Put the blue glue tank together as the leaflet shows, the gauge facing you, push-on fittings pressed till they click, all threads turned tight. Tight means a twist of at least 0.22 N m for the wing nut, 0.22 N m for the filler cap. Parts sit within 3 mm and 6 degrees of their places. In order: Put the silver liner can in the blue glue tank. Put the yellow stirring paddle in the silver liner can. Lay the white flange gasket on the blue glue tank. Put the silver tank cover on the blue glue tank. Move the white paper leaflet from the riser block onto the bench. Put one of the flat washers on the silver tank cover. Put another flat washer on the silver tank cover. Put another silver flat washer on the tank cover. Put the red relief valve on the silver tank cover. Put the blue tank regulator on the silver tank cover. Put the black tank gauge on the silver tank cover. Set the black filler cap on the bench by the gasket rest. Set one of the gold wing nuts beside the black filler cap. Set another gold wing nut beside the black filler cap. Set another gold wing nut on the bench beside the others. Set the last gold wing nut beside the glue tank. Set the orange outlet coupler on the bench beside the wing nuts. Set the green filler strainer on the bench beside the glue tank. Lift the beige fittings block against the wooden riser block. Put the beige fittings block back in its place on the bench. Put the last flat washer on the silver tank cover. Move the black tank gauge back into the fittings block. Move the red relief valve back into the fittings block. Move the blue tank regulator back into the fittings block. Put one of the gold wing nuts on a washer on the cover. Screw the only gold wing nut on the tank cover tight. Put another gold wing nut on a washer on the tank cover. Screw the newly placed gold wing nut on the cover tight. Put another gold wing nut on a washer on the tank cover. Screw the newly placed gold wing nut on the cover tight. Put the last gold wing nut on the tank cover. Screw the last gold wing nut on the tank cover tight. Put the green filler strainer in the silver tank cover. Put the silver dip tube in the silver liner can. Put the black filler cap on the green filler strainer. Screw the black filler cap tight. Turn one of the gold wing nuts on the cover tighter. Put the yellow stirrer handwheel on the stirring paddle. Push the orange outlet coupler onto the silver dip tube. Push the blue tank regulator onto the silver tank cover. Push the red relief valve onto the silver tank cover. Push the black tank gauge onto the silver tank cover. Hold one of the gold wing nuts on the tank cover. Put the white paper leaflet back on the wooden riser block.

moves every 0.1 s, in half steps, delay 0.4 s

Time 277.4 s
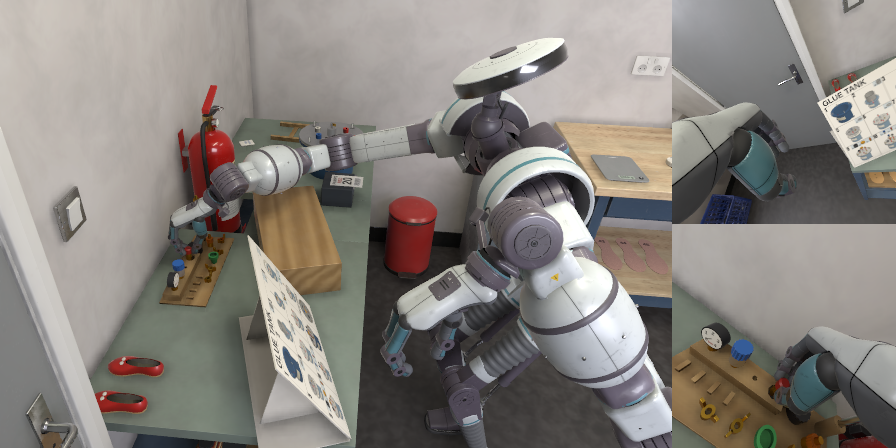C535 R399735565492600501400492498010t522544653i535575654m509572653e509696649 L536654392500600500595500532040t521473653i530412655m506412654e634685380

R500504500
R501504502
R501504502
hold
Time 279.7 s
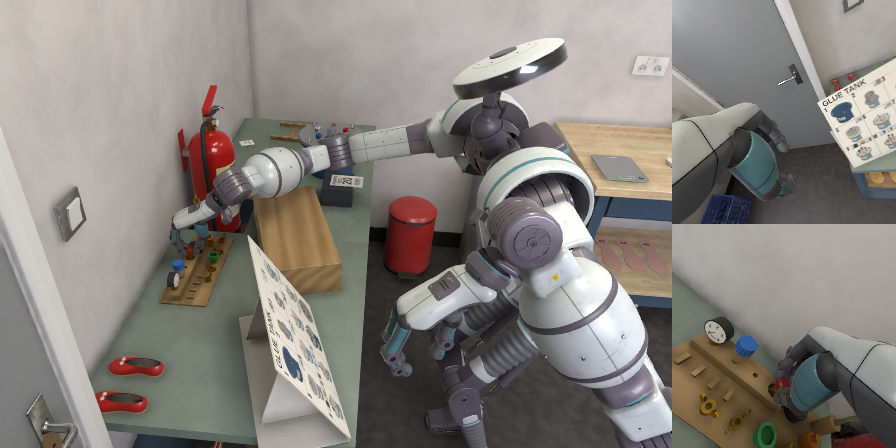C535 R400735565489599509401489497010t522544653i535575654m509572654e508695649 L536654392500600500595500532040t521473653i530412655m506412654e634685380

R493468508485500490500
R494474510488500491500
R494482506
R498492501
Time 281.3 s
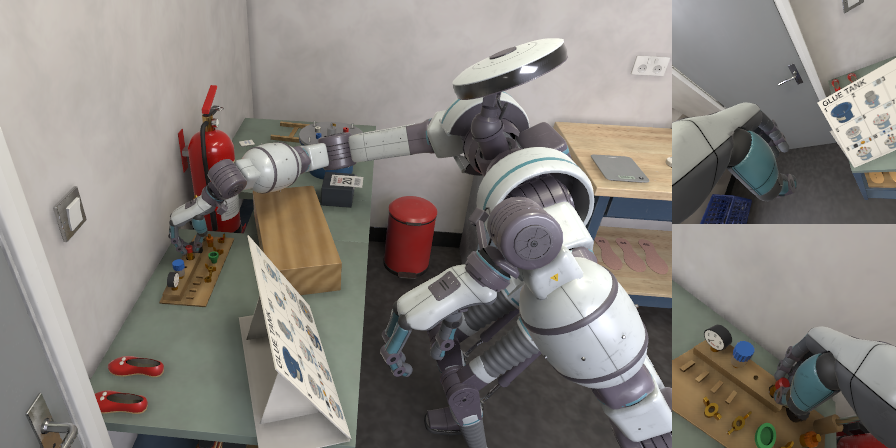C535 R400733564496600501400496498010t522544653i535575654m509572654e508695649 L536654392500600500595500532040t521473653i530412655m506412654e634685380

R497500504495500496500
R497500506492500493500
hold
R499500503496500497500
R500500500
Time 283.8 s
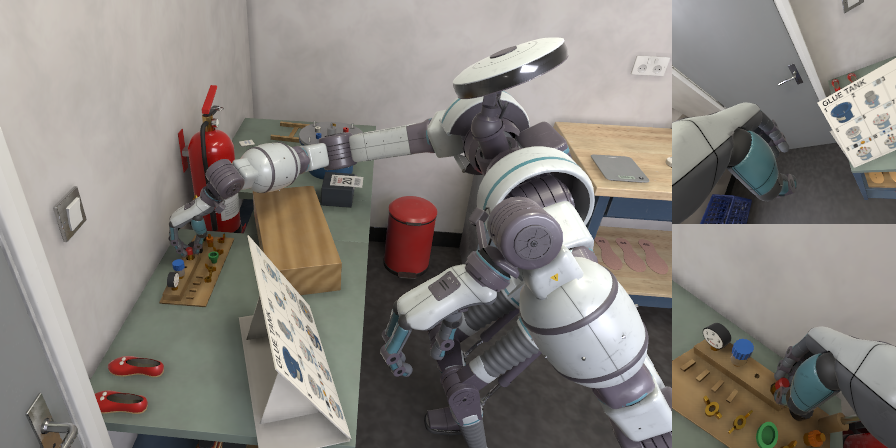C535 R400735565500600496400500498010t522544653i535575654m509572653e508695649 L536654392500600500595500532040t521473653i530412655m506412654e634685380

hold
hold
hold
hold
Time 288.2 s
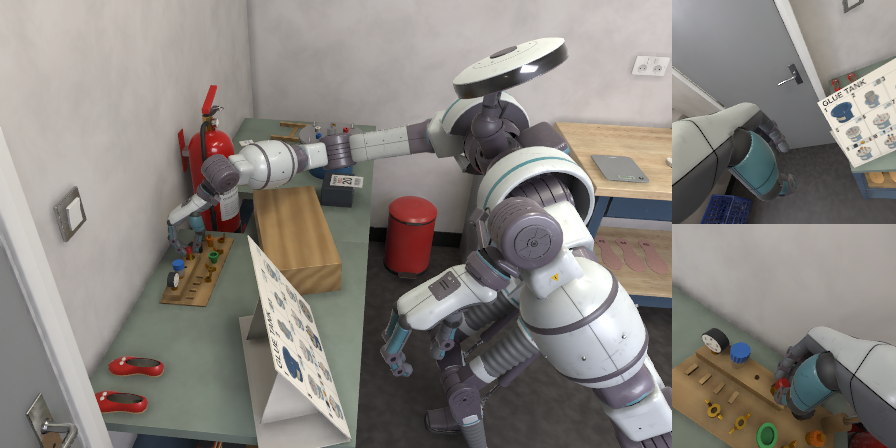C535 R399735565507599488400507498010t522544653i535575654m509572653e508695649 L536654392500600500595500532040t521473653i530412655m506412654e634685380

hold
hold
hold
R501496497505500504500
R503490496509500509500
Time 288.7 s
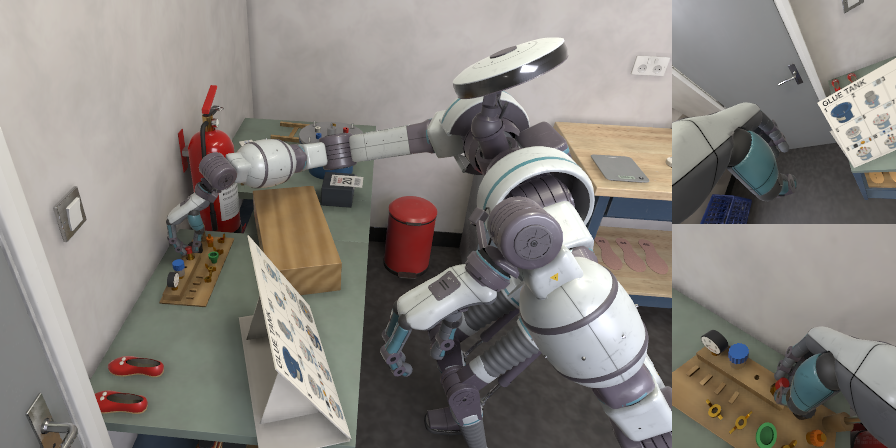C535 R399735566509598485400509497010t522544653i535575654m509572653e508695649 L536654392500600500595500532040t521473653i530412655m506412654e634685380

R503484494516500512500
R506478494517500514500
R504462495512500509500
R508446502505502504500
R524438514e501474527
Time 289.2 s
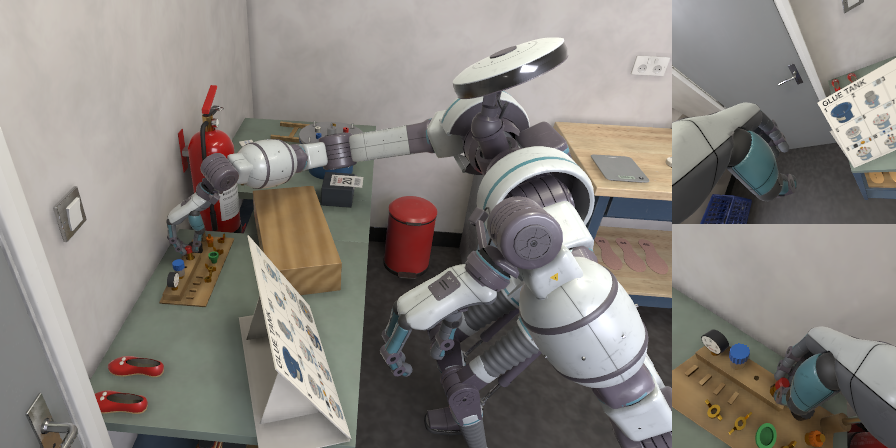C535 R399734565506599489400505498010t522544653i535575654m509572653e508695649 L536654392500600500595500532040t521473653i530412655m506412654e634685380

R551446527500504500500e514478547
R573452542500506500500
R585454551500506500500
R593464561501506497500
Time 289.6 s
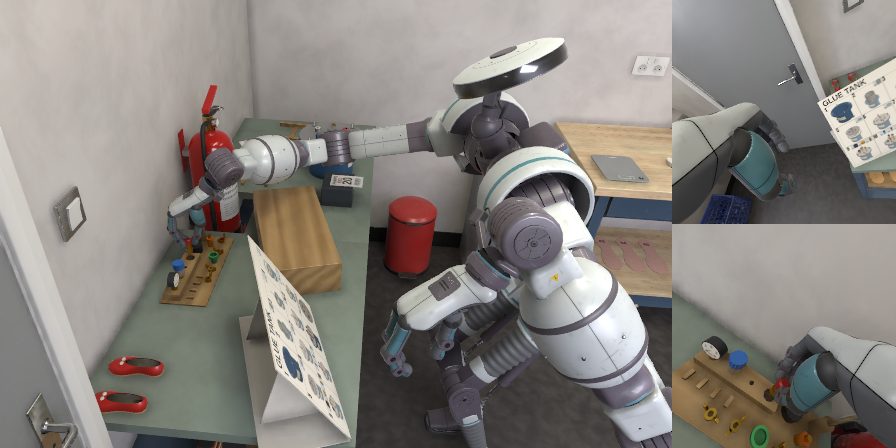C535 R401725565500600496400500499010t522544653i535575654m509572653e507692649 L535654392500600500595500532040t521473653i530412655m506412654e634685380

R592468563501508497500e552486578
R590470567501510497500t507531488m500493498e555482579
R587470571501510497500e559478577
R586472574501510497500
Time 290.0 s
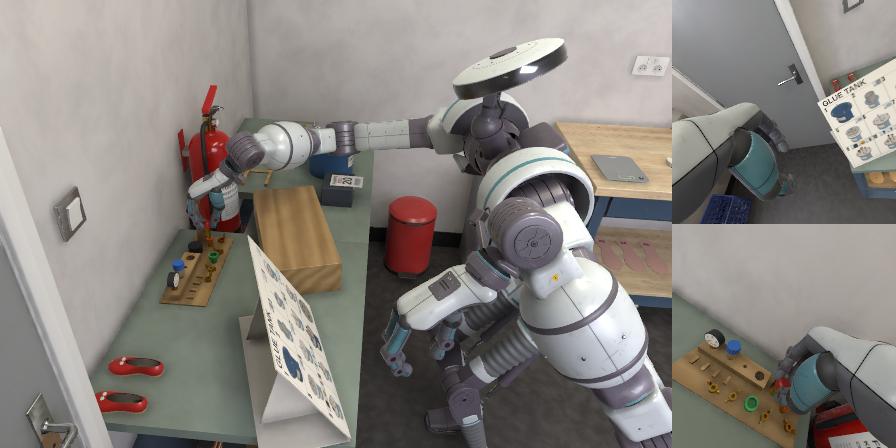C535 R413717573498600496400498502010t522544653i535575654m509572653e513689661 L536654392500600500595500532040t521473653i530412655m506412654e634685380

R584472577501512497500
R583474580501512497500
R579472582501514497500
R578474583502514499500e576460568
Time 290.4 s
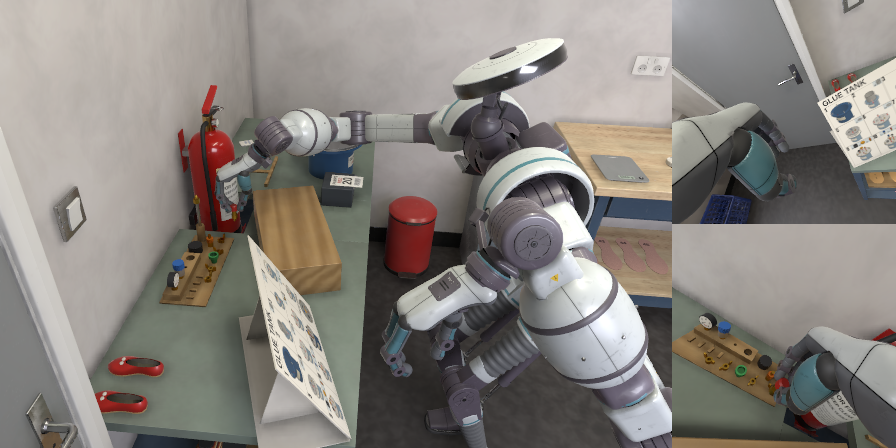C535 R434709588498600497400498509010t522543653i535575654m509572654e524686677 L536654392500600500595500532040t521473653i530412655m506412654e634685380

R576472584502516499500e581454567
R575472587501516497500e585452563
R572472588501518497500e589450558
R571474591502518499500e596444554
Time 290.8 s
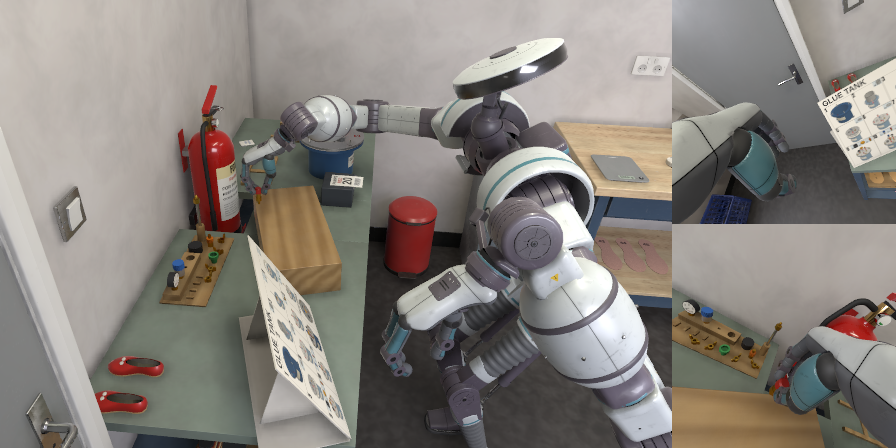C535 R450704604497600497402498519010t523543653i535575654m509572654e539681692 L536654392500600500595500532040t521473653i530412655m506412654e634685380

R569474592502518499500e600438550
R567476593502518499500e607432546
R563474593502518499500
R561476594502518499500
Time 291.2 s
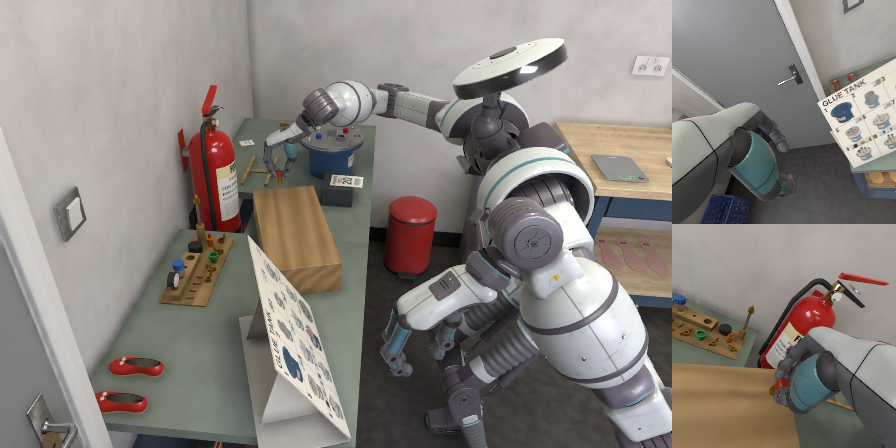C535 R465698622497600498405498530010t523543653i535575654m509572654e556672705 L536654392500600500595500532040t521473653i530412655m506412654e634685380

R559476595502518499500
R560476597502518499500
R559476598502518499500e622416506
R557478599502516499500e618420494
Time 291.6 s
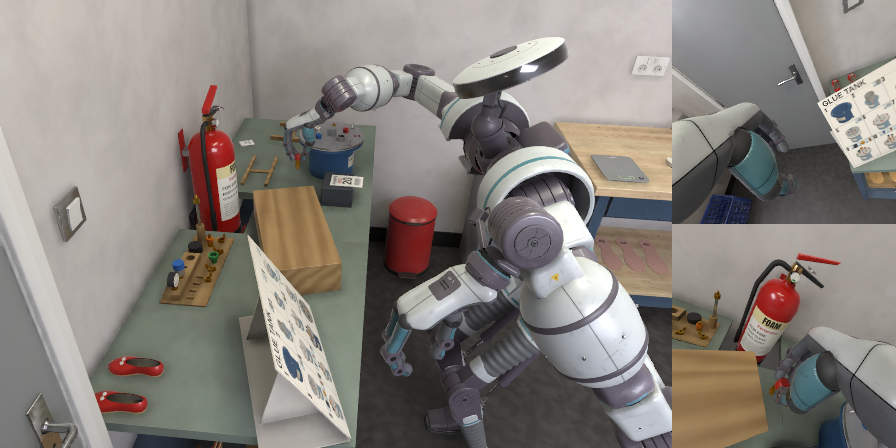C535 R478693641496600500409497542010t523543653i535575654m509572654e579658715 L536654392500600500595500532040t521473653i530412655m506412654e634685380

R553480601500516500500e616428486
R552482602500514500500
R550482603500514500500
R550484603502512499500
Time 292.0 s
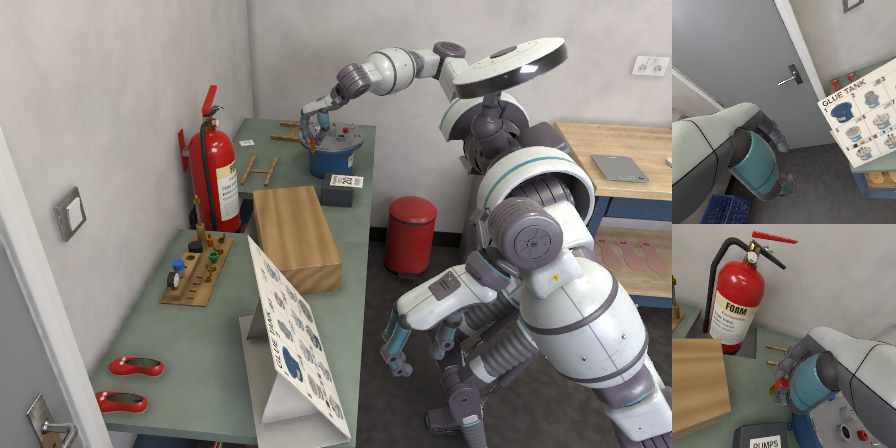C535 R489689658497600501414497552010t523543653i535575654m509572654e603640718 L536654392500600500595500532040t521473653i530412655m506412654e634685380

R548488604502510499500e589458471
R545490606502510499500e580468472
R545494606500510500500e571476472
R543500607503508501500
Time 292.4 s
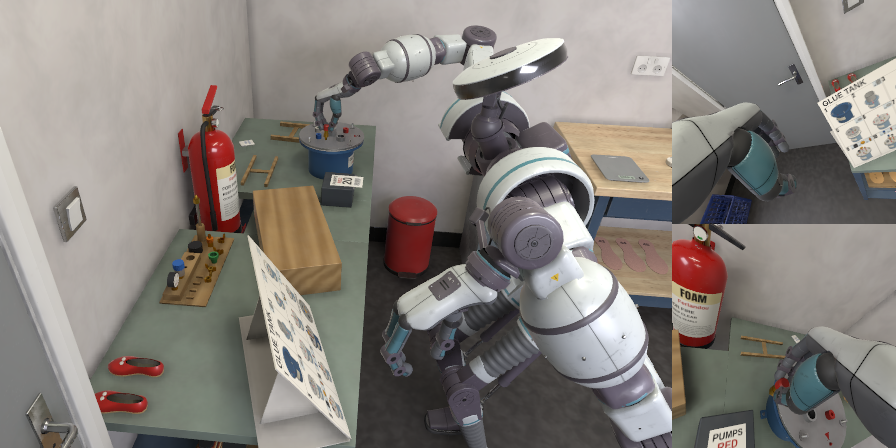C535 R501685682497600502421497561010t523543653i535575654m509572654e627625715 L536654392500600500595500532040t521473653i530412655m506412654e634685380

R541506608503508501500
R536518603502508499500
R532530595500506500500e527496487
R521544564501504502500e515504494
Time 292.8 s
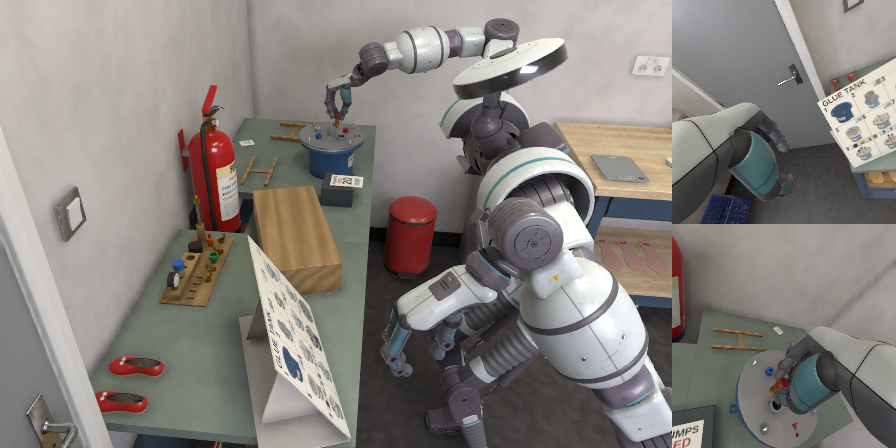C535 R510684703497600502425497566010t523543653i535575654m509572654e643618709 L536654392500600500595500532040t521473653i530412655m506412654e634685380

R511548533e503508501
R503532510502502499500t505531487e497506504
hold
hold
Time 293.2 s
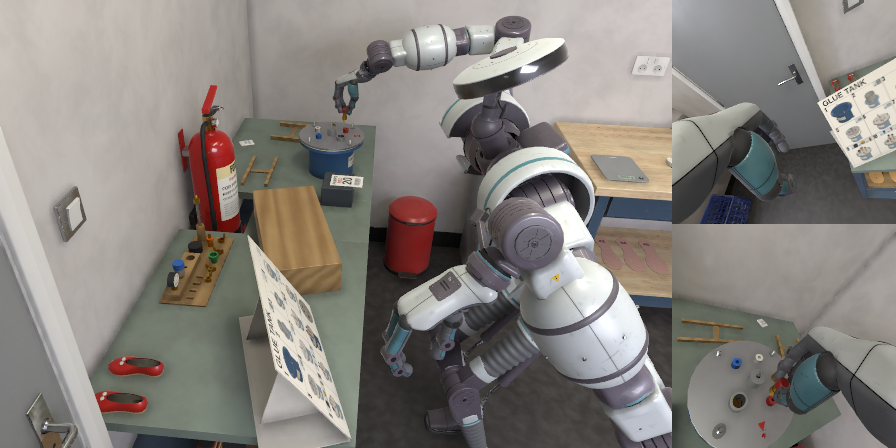C535 R518688723498600502428497569010t523543653i535575654m509572654e652615704 L536654392500600500595500532040t521473653i530412655m506412654e634685380

hold
R503502501
R503504501
R503504501
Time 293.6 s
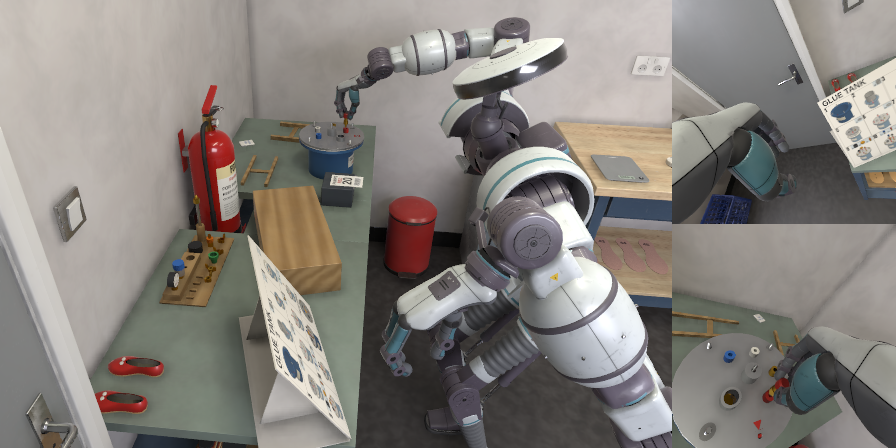C535 R518694726498600503429496570010t522543653i535575654m509572654e652616705 L536654392500600500595500532040t521473653i530412655m506412654e634685380

R500504500
R501506502
R499508503
R498508505
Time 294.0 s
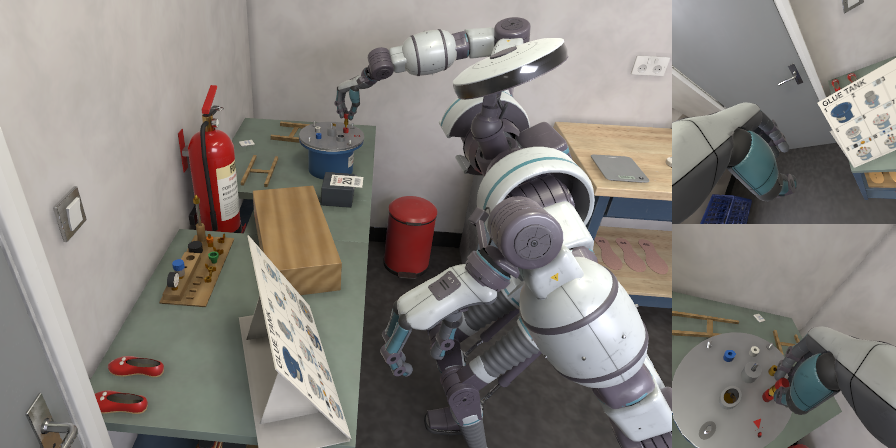C535 R519694726498600503429496570010t522543653i535575654m509572654e652616705 L536654392500600500595500532040t521473653i530412655m506412654e634685380

R497508504
R501506502
R502504499
hold
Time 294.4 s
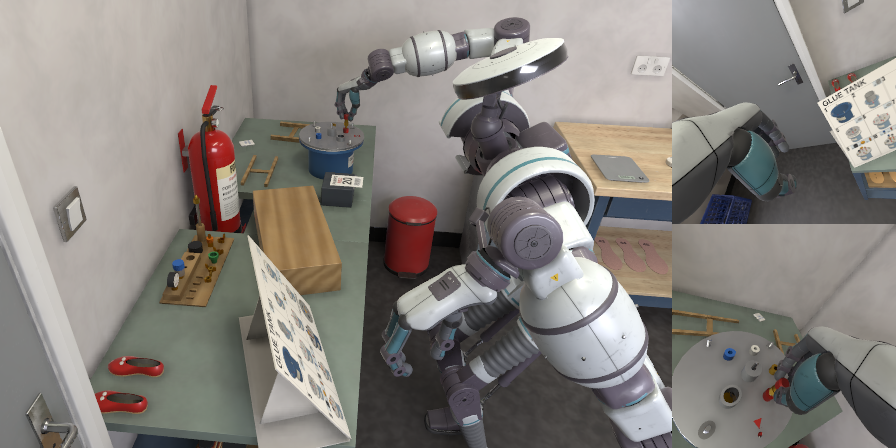C535 R519695726498600503429496570010t522543653i535575654m509572654e652616705 L536654392500600500595500532040t521473653i530412655m506412654e634685380

hold
hold
R500504500
hold
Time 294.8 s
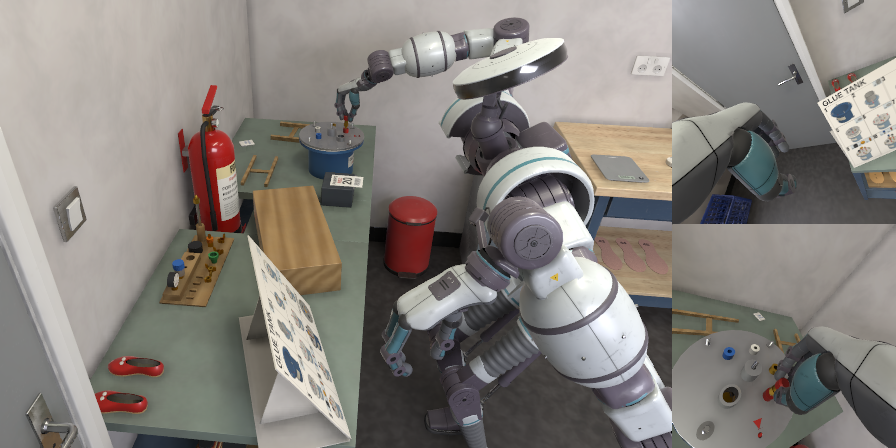C535 R519696727498600503429496570010t522544653i535575654m509572654e652616705 L536654392500600500595500532040t521473653i530412655m506412654e634685380

R500506500
hold
hold
hold
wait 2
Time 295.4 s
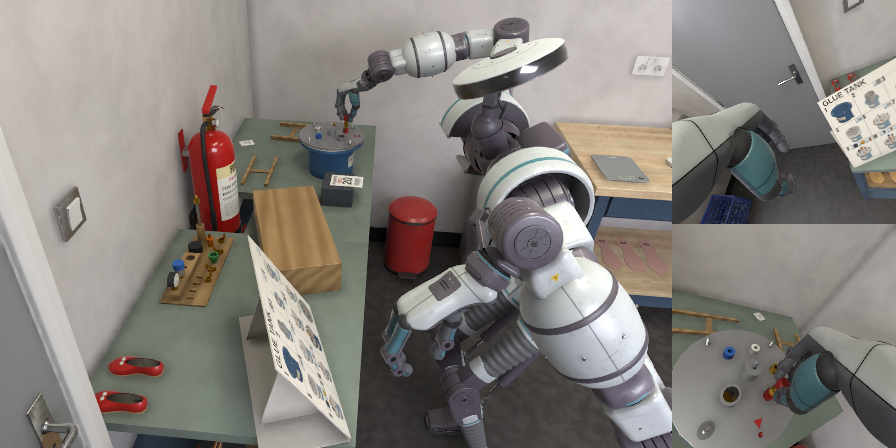C535 R519697727498600503429496570010t522544653i535575654m509572654e652616705 L536654392500600500595500532040t521473653i530412655m506412654e634685380

R500502500t504523492i496481493m500495498
Rt501508498i498494498m500498499
Rt500499500i500501500m500501500
hold
Rt500499500i500501500m500501500
Rm500501500
Rt500498499i499502499m500504500
Rt500493499i499506499m500508500
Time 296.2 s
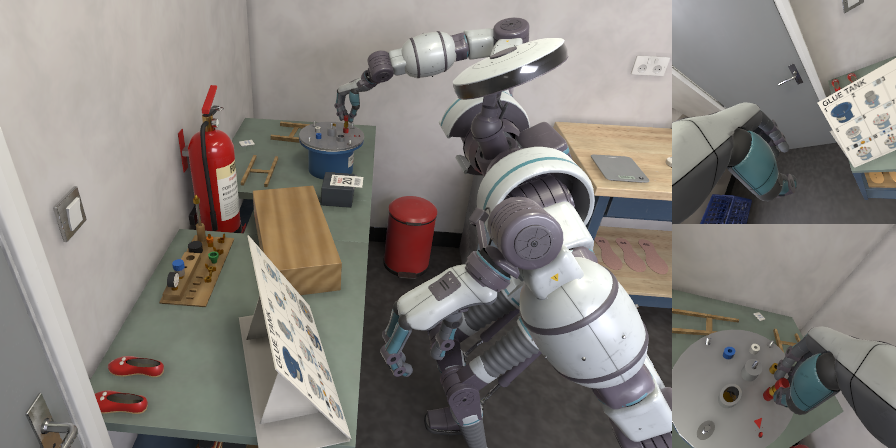C535 R519697727498600503429496570012t522542654i535576655m509572654e652616705 L536654392500600500595500532040t521473653i530412655m506412654e634685380

R500500500t499492499i499508499m500510500
Rt499494500i499506500m500506500
Rt499498501i499501501m500502501
Rt500501501i499497501m500499501
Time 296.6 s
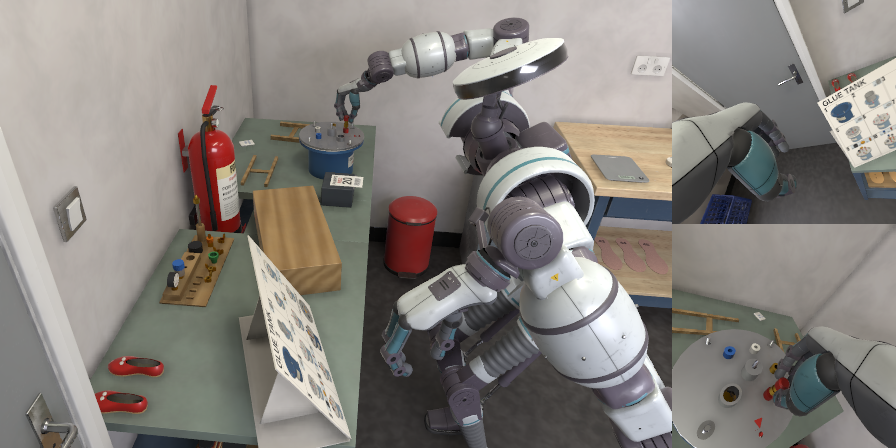C535 R519697727498600503429496570016t522540653i535578654m509575654e652616705 L536654392500600500595500532040t521473653i530412655m506412654e634685380

hold
Rt500501500
Ri500499500
R500496500t500499500i500501500m500501500
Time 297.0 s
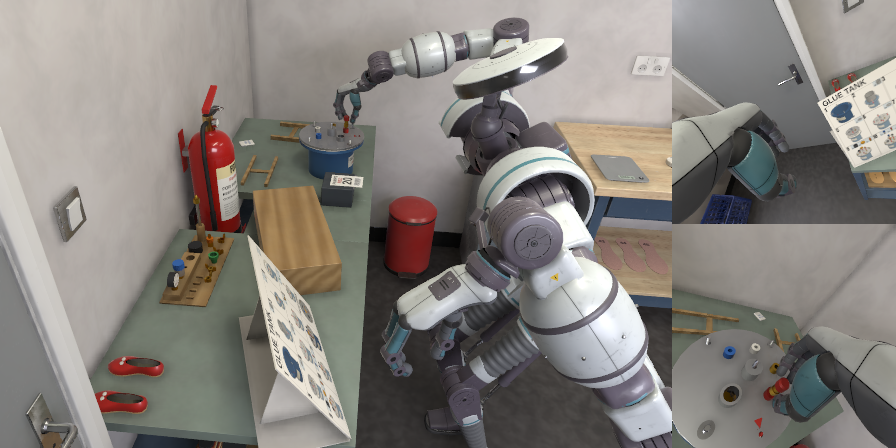C535 R519697727498600503429496570030t521533653i534584654m509582654e652616705 L536654392500600500595500532040t521473653i530412655m506412654e634685380

R499474498t500495500i500504500m500504500
R497452495t500494500i500505500m500506500
R484444475500498500500
R468450451500496500500e481506511
R450464427500496500500i500501500
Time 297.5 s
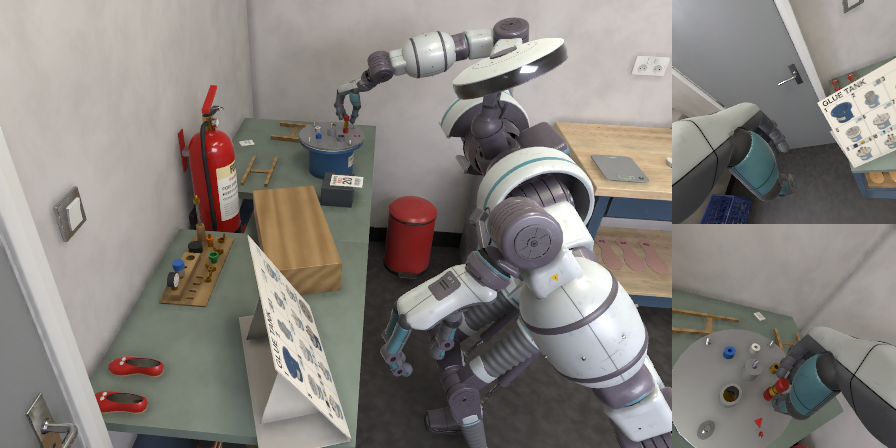C535 R519697727498600503429496570027t522534654i533582655m509582655e652616705 L536654392500600500595500532040t521473653i530412655m506412654e634685380

R441478414500494500500
R436490405499494498500
R435496403500494500500
R435500403500492500500e415542533
